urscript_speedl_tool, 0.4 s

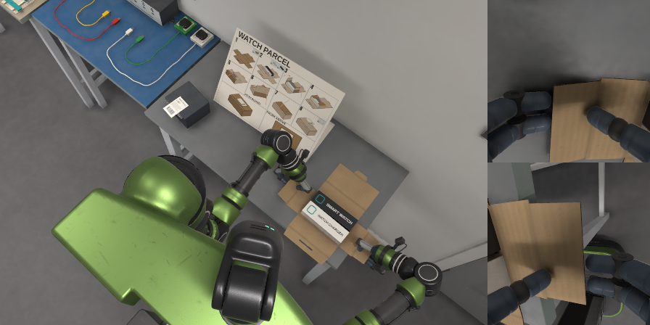R 398 1356 249, -31 91 27, 69 41 -59, 32, tips 0 -25 130, 12 24 130, -12 24 131. L 176 1347 485, 8 99 -7, 76 -10 -64, 32, tips 0 25 130, 12 -24 130, -12 -23 130. Base. Camera 1349, 1 92 39, 100 -1 0

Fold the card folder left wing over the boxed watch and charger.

speedl(in_tool([-0.001, -0.056, -0.021, -0.36, 0.00, 0.00]), a=5) # right
rq_move(190) # right
set_thumb([0.000, 0.000, 0.000]) # right
set_index([0.000, 0.000, 0.000]) # right
set_middle([0.000, 0.000, 0.000]) # right
speedl(in_tool([-0.001, 0.058, -0.023, 0.00, 0.00, 0.00]), a=5) # left
rq_move(190) # left
set_thumb([0.000, 0.000, 0.000]) # left
set_index([0.000, 0.000, 0.000]) # left
set_middle([0.000, 0.000, 0.000]) # left
set_base([0.000, 0.000, 0.000])
